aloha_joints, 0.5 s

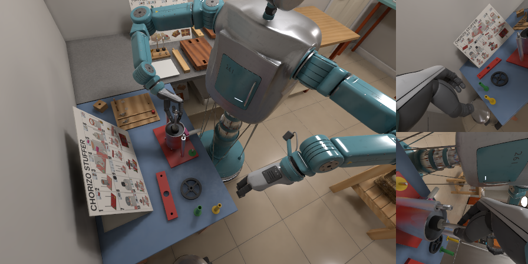R joints 78 50 -90 107 125 -48 -127, 410 -76 197, 39 56 -73, -83 56 -1, 0, tips 16 36 124, 16 58 125, 6 45 63. L joints 120 79 -115 119 83 -52 18, 456 319 291, 0 0 -100, -90 43 0, 42, tips 15 -18 124, 21 -76 125, 4 -76 125. Torso joints 350. Base. Camera 730 286 840, -45 -33 -83, -70 71 10
[2.102, 1.376, -1.999, 2.082, 1.456, -0.908, 0.311, 0.44, 0.015, -0.018, 0.124, 0.021, -0.076, 0.125, 0.004, -0.076, 0.125, 1.361, 0.873, -1.578, 1.864, 2.187, -0.846, -2.209, 0.00, 0.016, 0.036, 0.124, 0.016, 0.058, 0.125, 0.006, 0.045, 0.063, 0.350, 0.000, 0.000, 0.000]

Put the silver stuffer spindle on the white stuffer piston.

[1.857, 1.025, -2.020, 1.932, 1.155, -0.712, 0.677, 0.62, 0.015, -0.010, 0.124, 0.021, -0.084, 0.125, 0.004, -0.084, 0.125, 1.361, 0.874, -1.578, 1.865, 2.187, -0.846, -2.209, 0.07, 0.015, 0.031, 0.124, 0.016, 0.064, 0.125, 0.006, 0.044, 0.064, 0.350, 0.000, 0.000, 0.000]
